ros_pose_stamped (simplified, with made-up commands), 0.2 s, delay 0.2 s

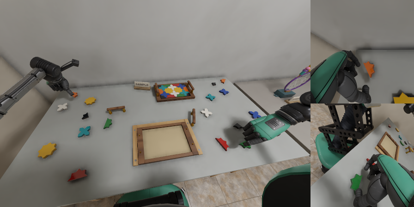R 256 -446 36, 1 0 -100, -20 98 0, 34, tips 15 13 110, 15 81 110, 6 44 74, -10 40 66, -21 39 60. L 665 389 53, 0 -2 -100, -75 -66 2, 34, tips 15 -13 110, 15 -81 110, 6 -43 74, -10 -40 66, -21 -39 60. Base. Head -9 39. Camera 147 -13 456, 67 -12 -74, -16 -99 2
right_pose: {position: {x: 0.2561, y: -0.4463, z: 0.0363}, orientation: {x: -0.101, y: 0.995, z: 0.001, w: 0.004}}
right_gripper: {position: 0.0338}
right_thumb: {thumb_x: 0.0152, thumb_y: 0.0133, thumb_z: 0.1095}
right_index: {index_x: 0.0153, index_y: 0.0805, index_z: 0.1099}
right_middle: {middle_x: 0.0062, middle_y: 0.0435, middle_z: 0.0741}
right_ring: {ring_x: -0.0101, ring_y: 0.0401, ring_z: 0.0662}
right_little: {little_x: -0.0214, little_y: 0.0393, little_z: 0.0598}
left_pose: {position: {x: 0.6652, y: 0.3887, z: 0.0530}, orientation: {x: 0.910, y: -0.414, z: 0.003, w: 0.011}}
left_gripper: {position: 0.0338}
left_thumb: {thumb_x: 0.0152, thumb_y: -0.0132, thumb_z: 0.1095}
left_index: {index_x: 0.0153, index_y: -0.0806, index_z: 0.1099}
left_middle: {middle_x: 0.0062, middle_y: -0.0434, middle_z: 0.0741}
left_ring: {ring_x: -0.0099, ring_y: -0.0400, ring_z: 0.0664}
left_little: {little_x: -0.0212, little_y: -0.0391, little_z: 0.0600}
base: {forward: 0.0000, left: 0.0000, turn_left: 0.000}
head: {pan: -0.158, tilt: 0.682}

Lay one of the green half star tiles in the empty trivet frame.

right_pose: {position: {x: 0.2558, y: -0.4464, z: 0.0361}, orientation: {x: -0.100, y: 0.995, z: 0.002, w: 0.004}}
right_thumb: {thumb_x: 0.0151, thumb_y: 0.0130, thumb_z: 0.1089}
right_index: {index_x: 0.0153, index_y: 0.0807, index_z: 0.1100}
right_middle: {middle_x: 0.0057, middle_y: 0.0435, middle_z: 0.0739}
right_ring: {ring_x: -0.0101, ring_y: 0.0401, ring_z: 0.0667}
right_little: {little_x: -0.0210, little_y: 0.0393, little_z: 0.0604}
left_pose: {position: {x: 0.6958, y: 0.3994, z: 0.0371}, orientation: {x: 0.919, y: -0.394, z: 0.010, w: 0.000}}
left_thumb: {thumb_x: 0.0151, thumb_y: -0.0130, thumb_z: 0.1089}
left_index: {index_x: 0.0153, index_y: -0.0807, index_z: 0.1100}
left_middle: {middle_x: 0.0057, middle_y: -0.0434, middle_z: 0.0739}
left_ring: {ring_x: -0.0100, ring_y: -0.0400, ring_z: 0.0665}
left_little: {little_x: -0.0209, little_y: -0.0391, little_z: 0.0604}
base: {forward: -0.0001, left: -0.0001, turn_left: 0.000}
